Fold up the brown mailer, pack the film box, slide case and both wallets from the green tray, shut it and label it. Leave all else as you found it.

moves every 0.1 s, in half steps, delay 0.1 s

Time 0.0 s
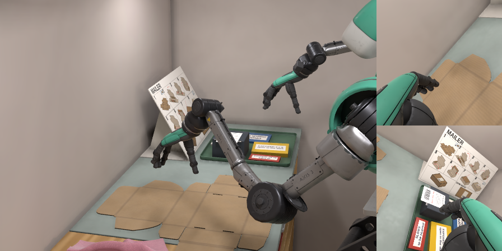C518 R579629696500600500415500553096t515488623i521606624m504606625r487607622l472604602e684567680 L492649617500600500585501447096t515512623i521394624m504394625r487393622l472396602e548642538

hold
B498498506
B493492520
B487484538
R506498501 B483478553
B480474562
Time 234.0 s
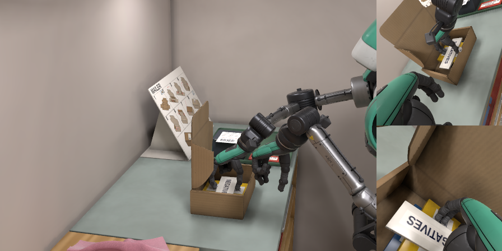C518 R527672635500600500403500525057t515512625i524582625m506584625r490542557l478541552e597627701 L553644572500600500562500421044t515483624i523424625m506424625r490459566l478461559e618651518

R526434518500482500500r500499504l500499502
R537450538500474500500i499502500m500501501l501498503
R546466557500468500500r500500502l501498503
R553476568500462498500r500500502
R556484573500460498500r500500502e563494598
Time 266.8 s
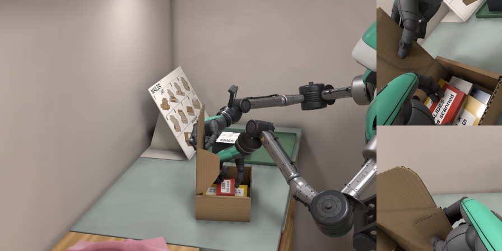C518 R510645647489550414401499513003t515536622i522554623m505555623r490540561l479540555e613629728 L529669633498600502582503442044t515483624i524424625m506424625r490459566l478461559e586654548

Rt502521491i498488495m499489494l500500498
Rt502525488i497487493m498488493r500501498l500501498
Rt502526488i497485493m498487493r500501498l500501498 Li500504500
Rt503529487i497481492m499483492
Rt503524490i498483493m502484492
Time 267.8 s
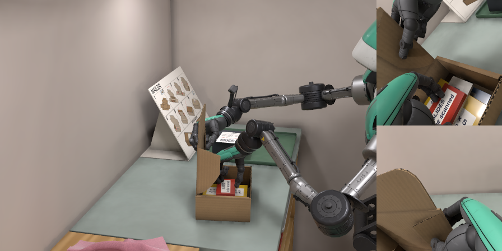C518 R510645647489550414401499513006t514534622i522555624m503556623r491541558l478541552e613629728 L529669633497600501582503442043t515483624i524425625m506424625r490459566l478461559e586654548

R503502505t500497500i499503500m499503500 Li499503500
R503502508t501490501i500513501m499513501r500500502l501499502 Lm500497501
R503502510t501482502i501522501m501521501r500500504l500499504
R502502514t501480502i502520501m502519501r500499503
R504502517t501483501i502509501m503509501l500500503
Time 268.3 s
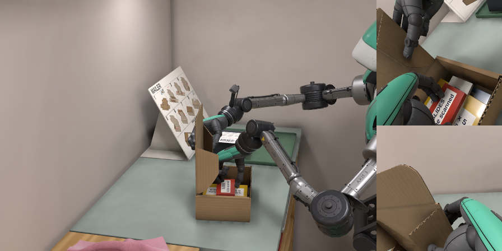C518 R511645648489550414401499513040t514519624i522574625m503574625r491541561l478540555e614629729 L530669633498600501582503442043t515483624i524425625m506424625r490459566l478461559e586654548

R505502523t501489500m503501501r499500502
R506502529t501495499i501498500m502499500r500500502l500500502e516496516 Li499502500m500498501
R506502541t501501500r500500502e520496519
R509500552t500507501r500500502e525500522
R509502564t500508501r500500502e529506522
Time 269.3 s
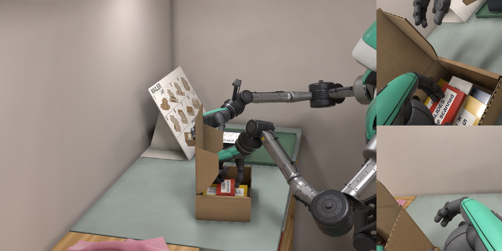C518 R515645668489550414401499513048t515515624i524578625m506578625r490540566l479539559e623630737 L529669633497600501582503442043t515483624i523426626m506424626r490459566l478461559e586654548

Lm501498501
R498502502 Li500500499
R495502503500498502500t500503500i500497500m500497500 L504510499t500502500i500497500m500496501
R493508509503490508500t500505500i500495500m500495500 L510478497t500508500i500490500m500489501
R490512513508482517500t500505500i500495500 L517442496t500513500i499483500m500482500
R492512517509478522500t500505500i500495500m500496500 L517410492500494500500t500517500i500481499m500481499
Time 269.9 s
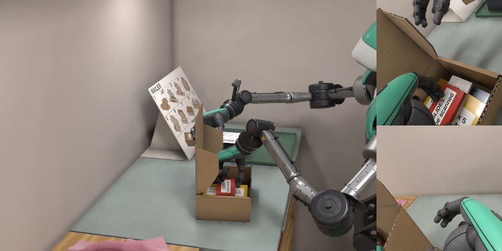C518 R514646669490550414401497510042t515518625i524575625m506575625r490540566l479539559e623631736 L531668632499600500582501442050t515485624i524421626m507419626r490459566l478461559e586654548

R494512515509478522500t500504500i500495500m500496500 L516406484502486502500t500517500i500483500m500485499
R492512515509478522500t500505500i500495500m500496500 L514408476503478505500t500517498i500487499m500487499
R490514515509478522500t500505500i500495500m500496500 L510410469503474507500i500492499
R490514517509478522500t500505500i500495500m500496500 L511410467503474507500m500496500
R492512517507480519500t500505500i500495500m500496500 L509410467503472507500e470450498
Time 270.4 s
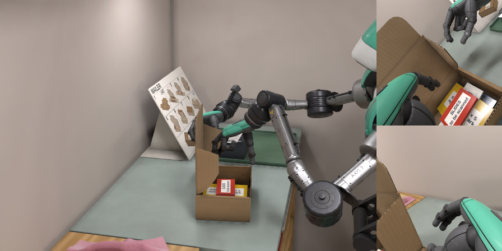C518 R512649673496556417403479490028t515525625i524567625m506569625r490540566l479539559e619637730 L534645628496600502589505454096t515510623i523396625m507394625r490459566l478461559e580648550

R497508510504488513500t500505500i500495500m500496500 L511408467503472507500e466426481
Rt500505500i500495500m500496500 L509416469501474506500e470416471
R500500500t500505500i500495500m500496500 L507448481e482444481
Rt500505500i500495500m500496500 L503482492500494500500
Rt499505500i500494500m500495500
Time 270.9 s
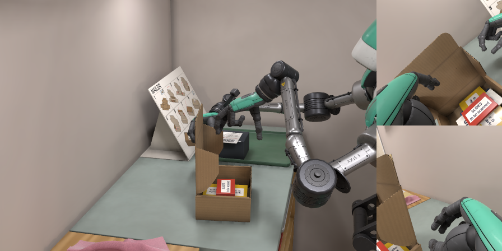C518 R511651675499558419407470480013t516533625i524559626m506562625r490540566l479539559e617638727 L536625621490599503596511473096t515512623i524394624m507393625r490459566l478461559e573633546

Rt499505500i500494500m500495500
Rt500506500i500494500m500495500
Rt500506499m500495500
R504498501i499498499m500495500
Rt500502499m501500500
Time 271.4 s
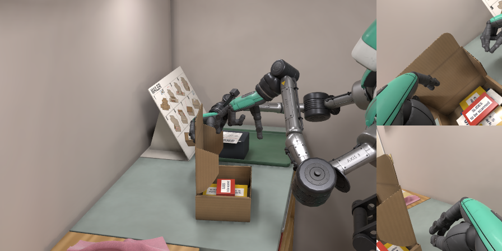C518 R511651675499558419407470480000t515541625i524551626m506555625r490540566l479539559e617638727 L536625620490599503596510474096t515512623i524394624m507393625r490459566l478461559e573633546

Rt501512496i498494497m500496497r500500499l500500499
Rt501506498i500499499m500500499r500500497l500500497
hold
Rr500500497l500500497
R502500500t502505499r500501498l500501498 L500500502
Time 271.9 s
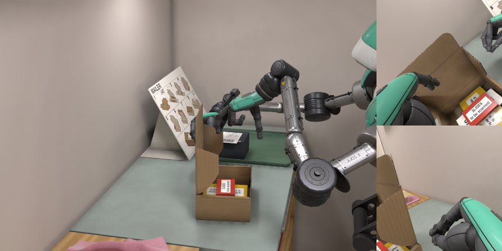C518 R511651675499558419407470480000t514542624i523548625m506553624r490540563l479539557e617638727 L536625620490599503596510474096t515512623i524394624m507393625r490459566l478461559e573633546

R505500507m500499500 L501500506500502500500 B501500503
R510500516500502500500r499501499 L504498513500504500500 B502500507
R515500524500504500500 L505498521500504500500 B503500512
R520500531500506500500i500501500 L506500527500506500500 B503500515
R525498538500508500500 L510500532500508500500 B504500518
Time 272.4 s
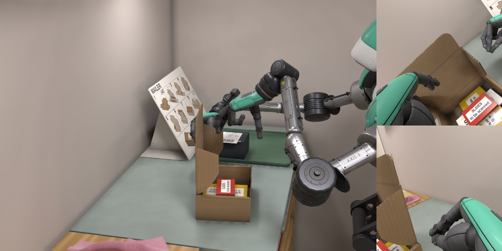C518 R511651676499558419407470480000t514542624i523548625m506553625r490541561l478540555e617639729 L536625621490599503596510474096t515512623i524394624m507393625r490459566l478461559e573633546

R528500542500508500500t501504499 L511500534500508500500 B505500520
R528500544500508500500e541496536 L511500536500508500500 B506501522
R528502542500508500500t501504498 L509500538502508500500 B505501522
R527498540500508500500i501501500 L509498534502508500500 B505500521
R525498536500506500500 L510498530500508500500 B505500519
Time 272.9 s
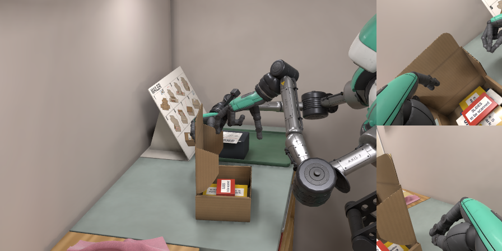C518 R511651675498559419407470480000t514541624i523548625m506553625r490541561l478540555e617639735 L536625621490599503596510474096t515512623i524394624m507393625r490459566l478461559e574633546

R520498531500506500500 L508498527500506502500 B504500516
R513500524 L505502521500504500500 B503500512
R510500514500502500500 L505500511500504500500 B502500508
L503498505500502500500
R502500502
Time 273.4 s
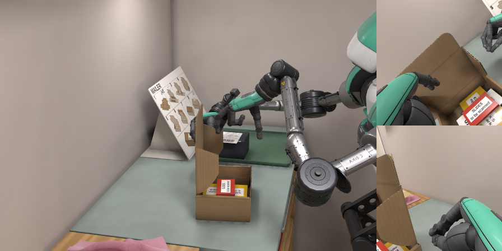C518 R511651675499559419407470480000t514542624i524548625m506553625r490541561l478540555e616638737 L536625620490599502596510474096t515512623i524394624m507393625r490459566l478461559e574633546

hold
hold
hold
hold
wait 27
R495506495505490511500 L490468527501496504500e480458515
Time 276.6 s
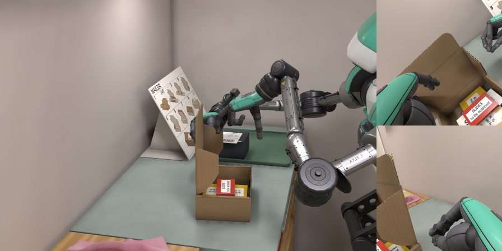C518 R511651675499559419407470480000t514542624i524548625m506553625r490541561l478540555e616638737 L536625620490599503596511474096t515512623i524394624m507393625r490459566l478461559e574633546

R488514488507480521500 L480438552501492506500e463414529
R484518486510474526500 L476420567501488508500e462386539
R482518487510474526500 L476422567503488508500e474386541
R484516488512474526500 L476420565503488510500e484388544
R484518486510474526500 L473426563503488508500e488412555
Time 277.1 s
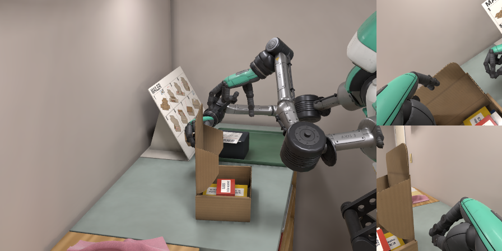C518 R508656673502565424421455459000t514542624i524548625m506553625r490541561l478540555e607641728 L530608635483599502597517483096t515512623i524394624m507393625r490459566l478461559e567607556

R484518486510474526500 L454442552503492507500e494442554
R484520484511476524500 L432464539503496505500
R486520470508484517500 L412482524
R491530452 L403496514
R490532444502498502500 L395500511
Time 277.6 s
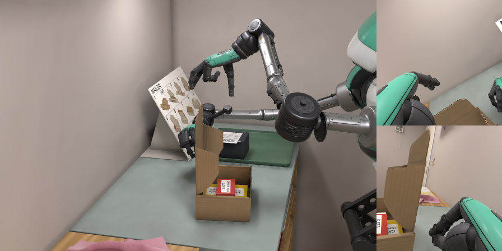C518 R504661668503571429437446444000t514542624i524548625m506553625r490541561l478540555e599640719 L515599644480598502597520487096t515512623i524394624m507393625r490459566l478461559e566598566

R490534444 L395502513
R490532442 L397510514
R492530446 L405516513
R495518465 L439516505
R498506486 L476508501
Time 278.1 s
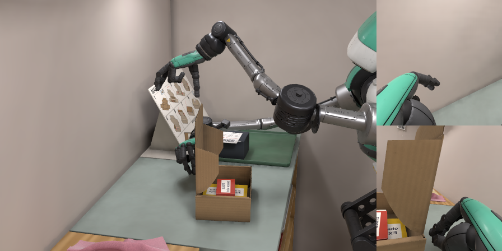C518 R502669654503571430438447443000t514542624i524548625m506553625r490541561l478540555e596643711 L490600648481598502597519487096t515512623i524394624m507393625r490459566l478461559e566596578

hold
hold
hold
hold
L498502500
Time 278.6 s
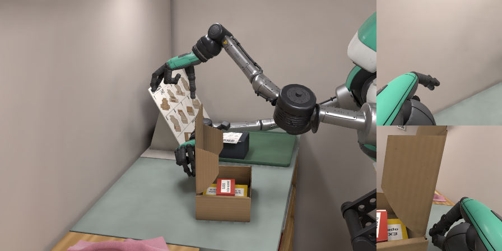C518 R502669653503571430438446443000t514542624i524548625m506553625r490541561l478540555e595644710 L489601648480598503597521487096t515512623i524394624m507393625r490459566l478461559e566596579

hold
hold
hold
hold
hold
hold
hold
hold
hold
hold
hold
hold
Ri500501500
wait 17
R514500490i501502500 L506532499e497516479
R527498478 L518562499
R535500471 L551560493
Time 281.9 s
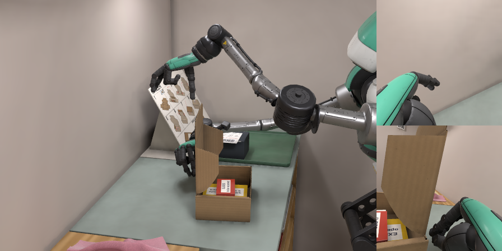C518 R502669652503571430438446443000t514542624i524548625m506553625r490541561l478540555e596644710 L489603648479598503597521487096t515512623i524394624m507393625r490459566l478461559e566597578

R530496472e523512523 L585530488500500498500
R523496481 L605514485
L607512485499500496500
R502500498 L595520487e503516464
L578530489e503516468
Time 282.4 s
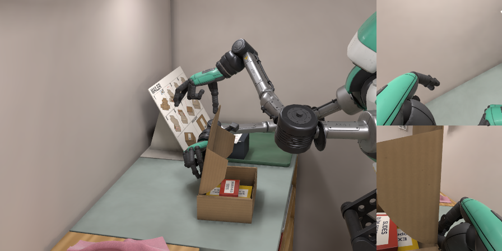C518 R509669647503571430438447443000t514542624i524548625m506553625r490541561l478540555e601648715 L508613645480598503597521487096t515511623i524394624m507393625r490459566l478461559e565606565

L572536490
L570538492
L564542491t499502499
L560552492
L556556492t499503499
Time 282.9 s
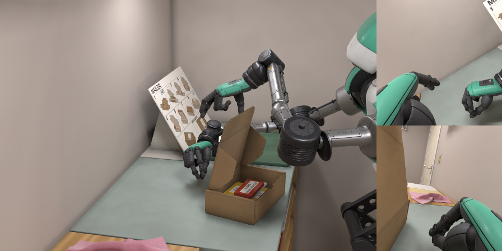C518 R508669647503571430438446443000t514542624i524548625m506553625r490541561l478540555e601648715 L527622643481598503597520487096t516511623i524394624m507393625r490459566l478461559e566612558

L554556492t499503499
L546558492t499502499e508524483
L539562495t500500499
L533562497t500498500
L535580499498500500500t499498501
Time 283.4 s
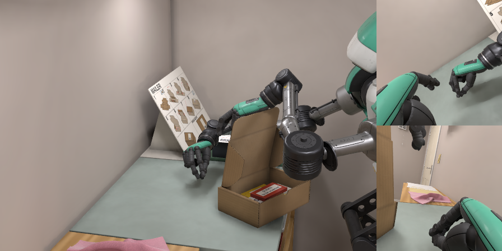C518 R508669647503571430438446443000t514542624i524548625m506553625r490541561l478540555e601647715 L539635640481598503597519487096t516511622i524394624m507393625r490459566l478461559e568618554

L530612504t499498501
L521618507t500500501
L514580502499496510500t500502500e509528491
L510544497501498510500t499505499
L507528497501500510500t501505499
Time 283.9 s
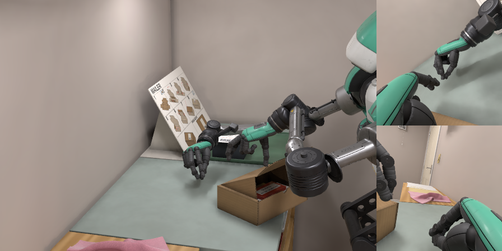C518 R508669648503571430437447443000t514542624i524548625m506553625r490541561l478540555e601648715 L546655640483598503598517487096t514508624i524394624m507393625r490459566l478461559e571628551

Ri500501500 L504528501501500508500t501505498
L502528500499500506500t501505498
L502526500501500508500t501504498
L506534499502500516500t502504499
L510542497503500525500t503503499
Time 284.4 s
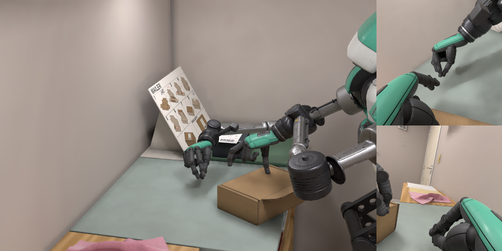C518 R508669647503571430438446443000t514542624i524548625m506553625r490541561l478540555e601647715 L546660640477597504596523487096t513512622i524394624m507393625r490459566l478461559e572630550

L513552496500500530500t504503500
L496502501500500498500t505501501i500503501m500503500
L492506501499500492500t506502501
Lt505506499
Lt504500500
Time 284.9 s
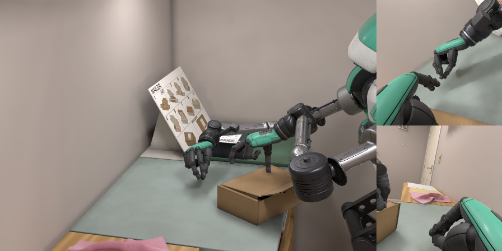C518 R508670647503571430437447443000t514542624i524548625m506553625r490541561l478540555e601648715 L547659640476597506596524488096t515512623i524396625m507396625r490459566l478461559e572631550

hold
L500502500t503497501
Ri501502500 L496500501t503497501
L496500499
L498498500t503496502
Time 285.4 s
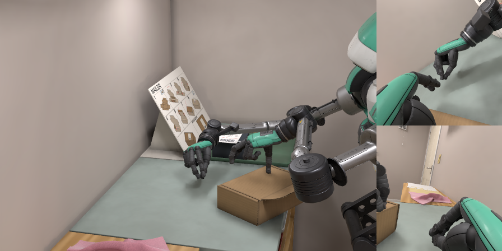C518 R508669647503571430438446443000t514542624i524548625m506553625r490541561l478540555e601648715 L547658640473596506595528488096t516513623i524397625m507396625r490459566l478461559e572631549

R507494521i500502500 L498500500t502495502
R515486551 L498504502t501495502
R518482573 L494504501t501495502
R519482578 L490504503t500494502e498492502
R519482576 L481504503e498492502
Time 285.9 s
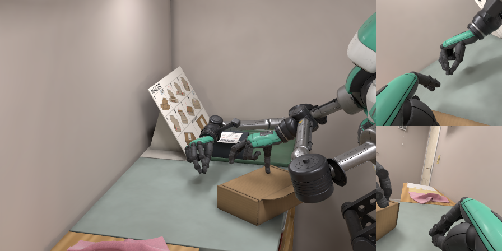C518 R511666658503571430438446443000t513542624i523548625m506553625r490541561l478540555e605647722 L546658640472596506595529488096t516513623i524397625m507396625r490459566l478461559e572631549

R519480576 L475504506t500492502
R519482576i501502500 L473502506t500491503
R519484576e521484533 L471502506t500491503
R514488555e515484524 L477502505t500491503
R506492525 L486502502
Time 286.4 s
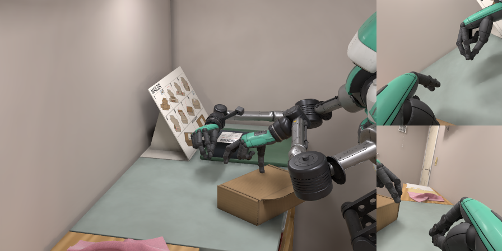C518 R516662675503571430438446443000t513542624i524548625m506553625r490541561l478540555e610644729 L542659641472596506595528488096t516511623i524397625m507396625r490459566l478461559e572630550

hold
Lt500492502
R498502500
hold
R508498501500496502500t501502499i502506502m500501500
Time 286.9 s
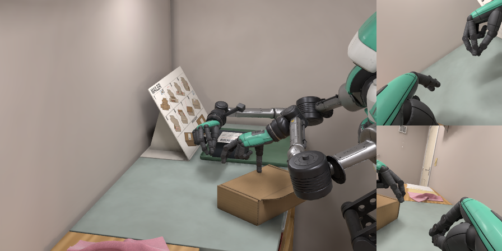C518 R517661678503571430438446443000t513542624i524548625m506553625r490541561l478540555e611643730 L541658642472596506595528488096t516510624i524397625m507396625r490459566l478461559e572630550

R534490501498486512500t500490502i504514503m500512502r500500501l501500501 L495500495
R562484503499476522500t500471502i503531503m500522502r500499503l501499503 L495498491
R576480505498470526500t500463500i500535500m500532500 L496498483t499494501
R578478505496468526500i499529498m500525499r500499503l500499503 L497500477t498496501
R576478503496466526500i498515496r500500502 L496500471t498499500
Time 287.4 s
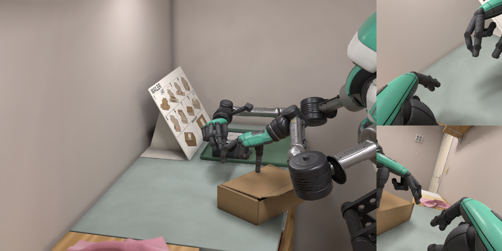C518 R529658679504571430456438435054t514512625i526580629m506581626r490540564l479539558e618645734 L540658640472596506595529488093t517504625i524397625m507396625r490459566l478461559e572629548

R576478503496466526500i498506498 L495500467t497501500
R579478501496468526500t501499500l500500501e531496521 L497500467t496503499
R578478503496468526500 L499500467t496504499
R578478503498468526500 L499500465t496505498
R579482497497470524500 L497500465t496505498
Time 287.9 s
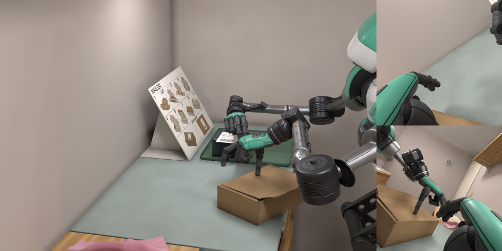C518 R547653680506571430487431429071t515504624i524590626m506590625r490540566l478539560e625645738 L540658633472596506595529488094t516505625i524397625m507396625r490459566l478461559e575629541

R582494479498482516500 L497500467
R587508460499494510500e573490529 L499500467t497503499e515488468
R591520442499506504500e586480533 L501498468
R593524432498512500500e590472531 L498498469
R591526428498514500500e587462527 L499498482
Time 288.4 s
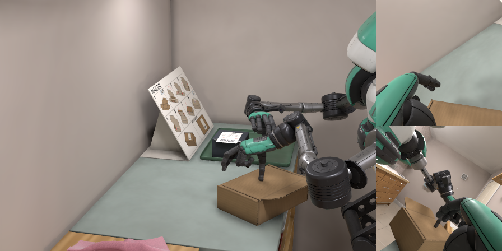C518 R568653673504571430505430429071t515504624i524590626m506590625r490540566l478539560e640642745 L540658625471596506595529488096t514510623i524397625m507396625r490459566l478461559e579627533

R589528428498514500500e580460522 Lt499500500
R589526430500514500500e577470511
R585528429500514500500e571494498 Lt500499500
R567522427500510500500e548514489
R547522424498506500500 Lt501499500
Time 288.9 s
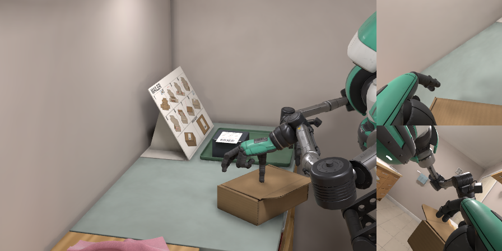C518 R592661653495571430495430429071t515504624i524590626m506590625r490540566l478539560e662636748 L540658623471596506595529488096t513511623i524397625m507396625r490459566l478461559e580626531

R531518424
R523520423 Lt501498500
R515516423
R505514424 Lt502497500
R492510428 Lt502496501
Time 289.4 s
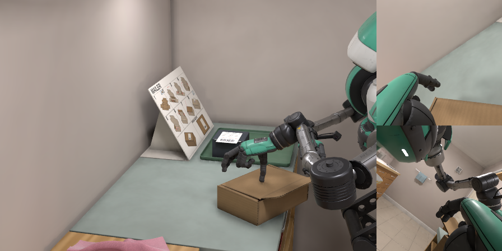C518 R598665636494571429494429430071t515504624i524590626m506590625r490540566l478539560e660645744 L540658623471596506595529488096t514510623i524397625m507396625r490459566l478461559e580626531

R482506431 Lt502496501
R475504432 Lt501496502
R476504440e445540464 Lt501498501
R487502464e465520479 Lt501500500
R496500487
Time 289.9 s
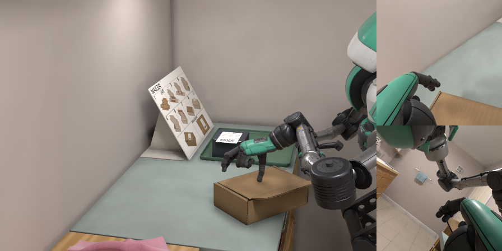C518 R595667618494570429494429430070t515504624i524590626m507589625r490540566l478539560e648658734 L540658623471596506595529488093t515504625i524397625m507396625r490459566l478461559e580626531

hold
Rm499501500
hold
hold
R498502500
hold
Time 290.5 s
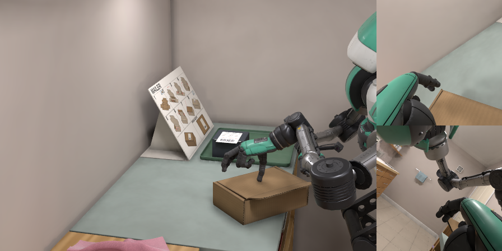C518 R594667616494571429494429430071t515504624i524590626m506589625r490540566l478539560e646659733 L540658623471596506595529488093t516504624i524397625m507396625r490459566l478461559e580626531

Lt500501500
R498500502
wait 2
R502488500
R504478501 L500502500t499501499
R498480486
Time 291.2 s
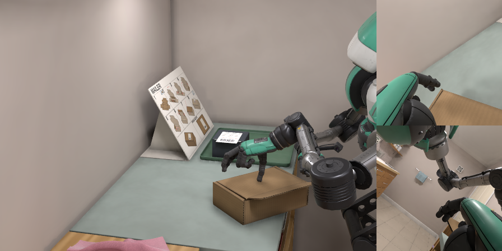C518 R594666617494571429494429430071t515504624i524590626m506590625r490540566l478539560e646659734 L540658623471596506595529488093t516504624i524397625m507396625r490459566l478461559e580626531

R490492468 L498502500
R488500456m501500500 L498502500t499500500
R486502460
R481502477500504500500 L498502500
R476502497500508500500 L498502500
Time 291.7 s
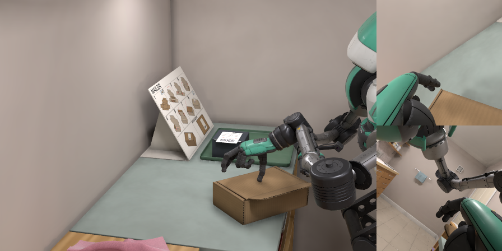C518 R592664609494571429494429430071t515504624i524590626m506590625r490540566l478539560e640663728 L540658623471596506595529488094t516505624i524397625m507396625r490459566l478461559e580627531

R475500506500510500500 L492502503
R476500511500510500500 L483502504
R476500513500510500500 L479502505t500499500
R476502513500510500500 L479502507
R474502512500510500500 L479500507
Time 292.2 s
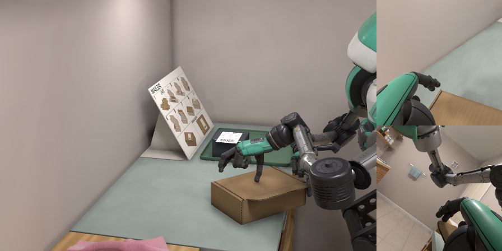C518 R586665610489571430488429430071t516504624i524590626m507590625r490540566l478539560e640663728 L537658623472596506595529488094t515506624i524397625m507396625r490459566l478461559e580627531

R474500510500510500500t498500500 L479500507
R474500510500510500500 L477500507
R476500511500510502500 L479500507
R476502515500510502500 L479502507
R478500515500512500500t498500500 L479502507
